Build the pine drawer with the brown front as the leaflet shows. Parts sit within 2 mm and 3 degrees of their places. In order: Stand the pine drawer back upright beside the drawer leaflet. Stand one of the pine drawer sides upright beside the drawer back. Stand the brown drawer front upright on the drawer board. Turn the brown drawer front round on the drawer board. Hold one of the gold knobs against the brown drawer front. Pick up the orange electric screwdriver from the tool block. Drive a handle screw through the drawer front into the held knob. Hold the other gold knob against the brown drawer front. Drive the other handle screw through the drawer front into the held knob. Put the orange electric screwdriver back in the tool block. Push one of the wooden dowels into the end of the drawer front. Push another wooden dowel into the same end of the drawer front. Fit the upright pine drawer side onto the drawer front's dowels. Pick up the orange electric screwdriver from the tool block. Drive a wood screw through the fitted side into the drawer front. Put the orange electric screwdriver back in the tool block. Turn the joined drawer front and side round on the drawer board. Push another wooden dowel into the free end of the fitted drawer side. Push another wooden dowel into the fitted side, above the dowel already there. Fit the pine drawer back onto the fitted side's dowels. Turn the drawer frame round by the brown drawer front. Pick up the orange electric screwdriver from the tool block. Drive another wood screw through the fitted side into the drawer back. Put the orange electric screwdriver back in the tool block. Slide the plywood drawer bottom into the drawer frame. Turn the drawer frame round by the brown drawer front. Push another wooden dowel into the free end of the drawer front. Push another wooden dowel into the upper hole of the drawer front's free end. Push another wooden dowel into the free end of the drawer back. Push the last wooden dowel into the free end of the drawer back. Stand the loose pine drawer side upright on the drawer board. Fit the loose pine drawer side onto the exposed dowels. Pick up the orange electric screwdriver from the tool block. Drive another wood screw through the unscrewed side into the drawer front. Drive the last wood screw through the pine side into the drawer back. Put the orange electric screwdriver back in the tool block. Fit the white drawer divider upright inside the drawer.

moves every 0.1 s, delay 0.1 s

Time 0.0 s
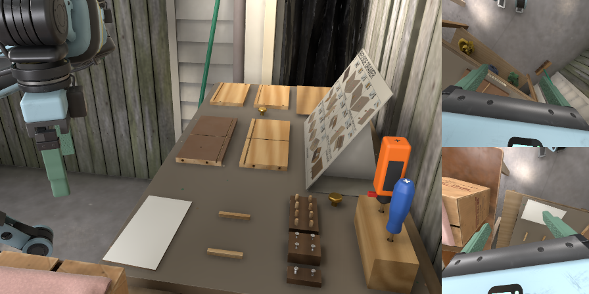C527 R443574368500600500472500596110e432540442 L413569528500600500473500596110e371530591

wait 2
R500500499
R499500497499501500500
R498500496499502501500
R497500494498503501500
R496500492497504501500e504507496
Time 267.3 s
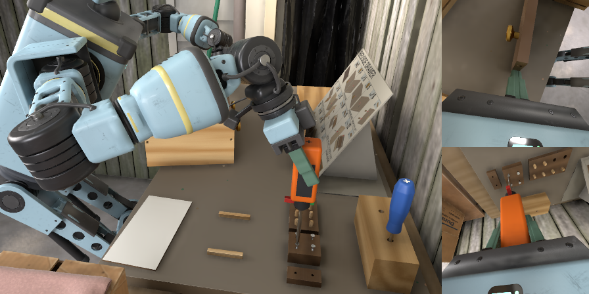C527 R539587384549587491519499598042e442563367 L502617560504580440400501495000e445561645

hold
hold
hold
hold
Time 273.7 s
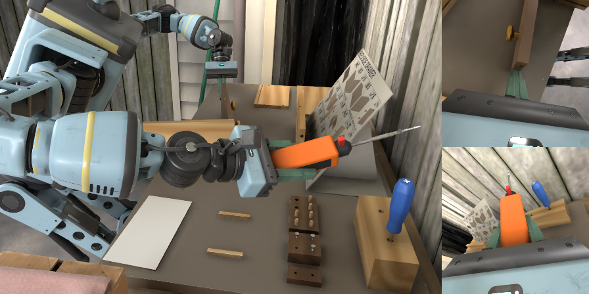C527 R537582390594518529519543412042e411555365 L502617560504580440400501495000e445561645

R486512515484485494500e499493501
R485513515484485494500e499493501
R483513515484485494500e499495501
R482514514484484493500e500496501
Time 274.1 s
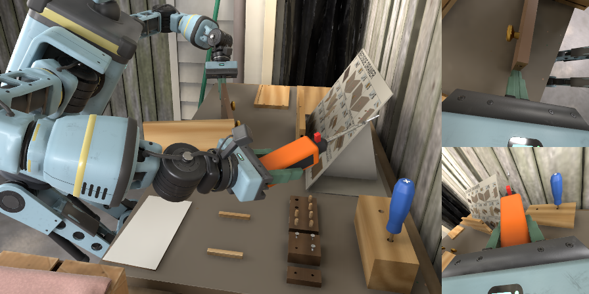C527 R531588396587520545542518411042e411551365 L502617560504580440400501495000e445561645

R481514514485484493500
R479514514485484493500
R477514514486483493500
R475515513487482493500
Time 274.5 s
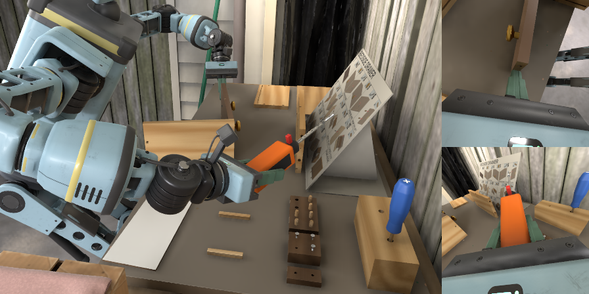C527 R523594402576524560563492423042e411550366 L503617560504580440400501495000e445561645

R474515512488482493500
R473515512488481493500
R471514511489481492500
R469514510491481492500
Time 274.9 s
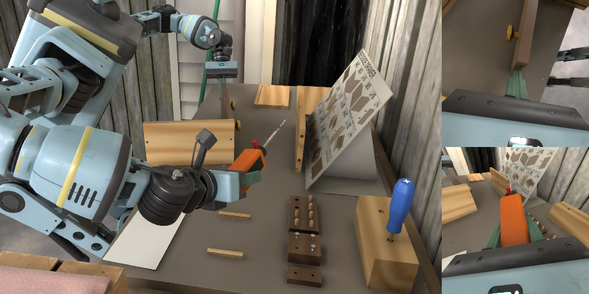C527 R512601408561530574579472446042e410549366 L502617560504580440400501495000e445561645

R467514509492480493500
R468514509491479493500
R473515509492479493500
R481516510492480493500
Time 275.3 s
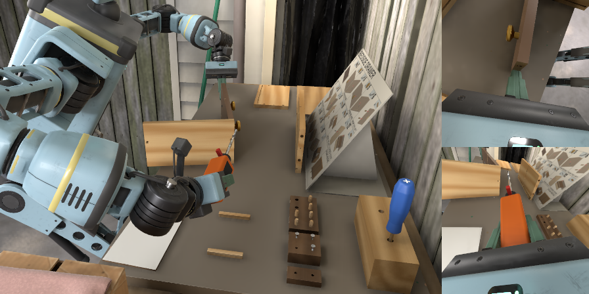C527 R498607412540536584587457476042e410549366 L502617560504580440400501495000e445561645

R504518510494484494500
R527519510496489496500
R543516510498494498500
R546512508
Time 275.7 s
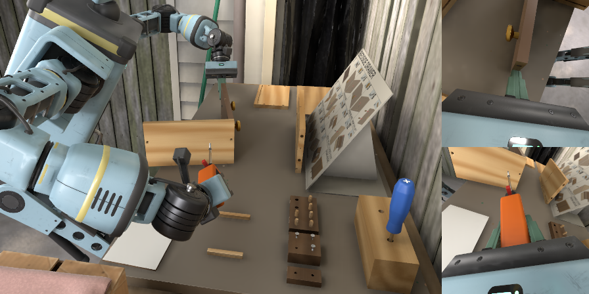C527 R498615416522541588586449503042e419556364 L502617560504580440400501495000e445561645

R529505505
R510501502
R501498499
hold
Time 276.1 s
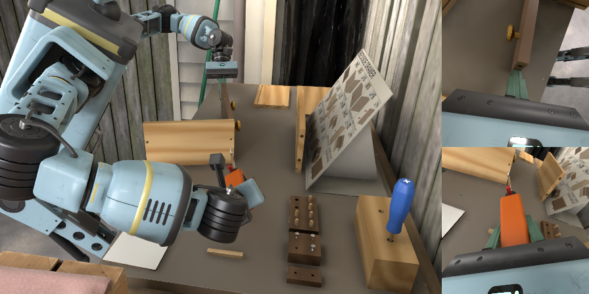C527 R511618418521542588585448505042e429565364 L503617560504580440400501495000e445561645

hold
R502499511
R503500520
R502500516
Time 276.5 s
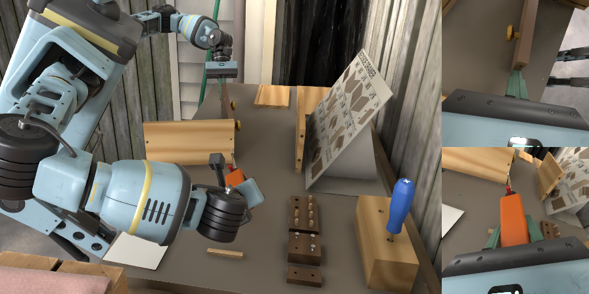C527 R511618420521542588585448504042e430565364 L503617560504580440400501495000e445561645

hold
hold
R500499500
R500499501
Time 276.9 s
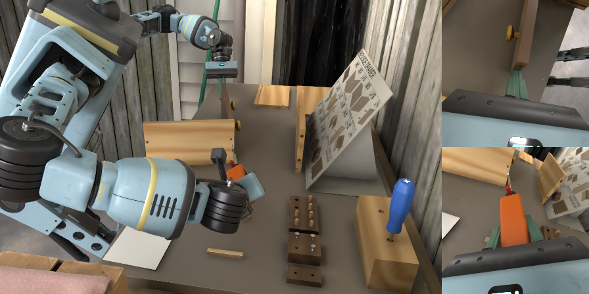C527 R512618424521542588585448504042e431565365 L502617560504580440400501495000e445561645

R500498504501499500500
R500496507
R501496509501499500500
R501497508501499500500
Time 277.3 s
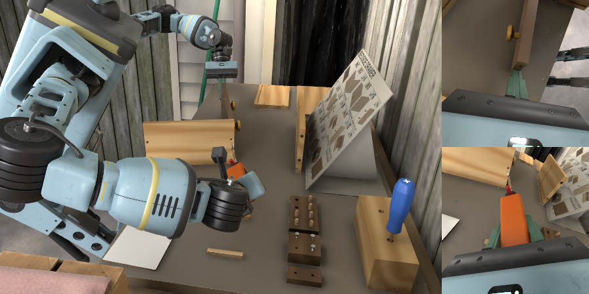C527 R512618425520542589585448505042e431566365 L502617560504580440400501495000e445561645

R500498506
R500499504
R500499503
R500499501501500500500
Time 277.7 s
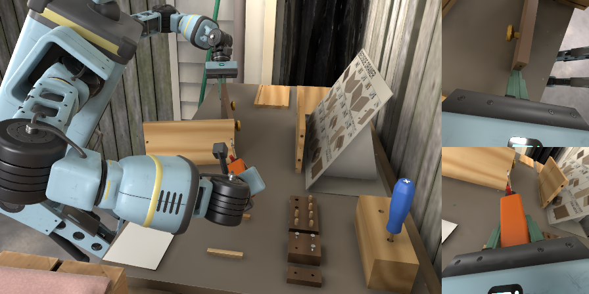C527 R512617428520541589585448505042e432566365 L502617560504580440400501495000e445561645

hold
hold
R500501501
hold
